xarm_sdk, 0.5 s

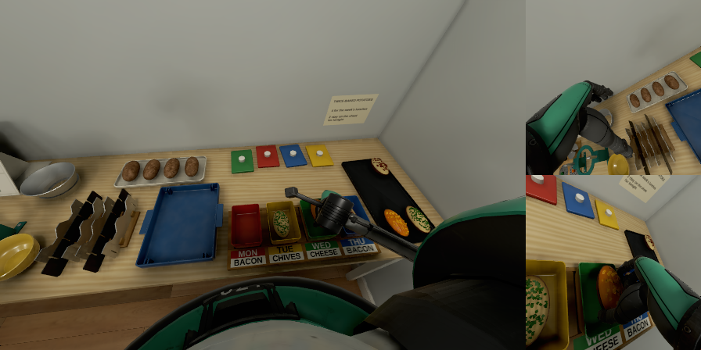R 298 -254 92, -1 -1 -100, 74 -68 0, 46, tips 16 6 125, 15 88 125, 7 45 62, -10 43 56, -22 42 51. L 445 400 484, -1 0 -100, -100 0 1, 96, tips 15 12 123, 21 -106 124, 4 -106 125, -13 -107 122, -28 -104 102. Base. Head -12 50. Camera 80 -16 608, 62 -13 -77, -21 -98 0
right.set_servo_cartesian([297.7, -254.2, 92.0, 179.8, 0.8, 47.5])
right.set_gripper_position(404)
right.move_thumb(15.9, 5.7, 124.6)
right.move_index(14.6, 87.6, 125.4)
right.move_middle(6.5, 45.0, 62.3)
right.move_ring(-10.0, 42.7, 56.1)
right.move_little(-22.0, 42.1, 51.0)
left.set_servo_cartesian([445.1, 399.8, 484.1, 179.3, -0.1, -90.0])
left.set_gripper_position(850)
left.move_thumb(15.1, 12.0, 123.1)
left.move_index(21.1, -105.7, 124.2)
left.move_middle(4.0, -106.2, 125.3)
left.move_ring(-12.5, -106.9, 121.6)
left.move_little(-28.1, -104.4, 102.2)
base.move(0.0, 0.0, 0.0)
head.move(-12.0, 50.0)

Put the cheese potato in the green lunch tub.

right.set_servo_cartesian([298.7, -251.4, 46.9, 179.8, 0.8, 46.8])
right.set_gripper_position(267)
right.move_thumb(16.5, 23.0, 123.5)
right.move_index(16.4, 70.9, 124.5)
right.move_middle(6.6, 45.1, 62.3)
right.move_ring(-10.1, 43.0, 56.0)
right.move_little(-21.5, 41.7, 51.3)
left.set_servo_cartesian([445.0, 399.9, 484.1, 179.3, -0.1, -90.0])
base.move(0.0, -0.1, 0.0)
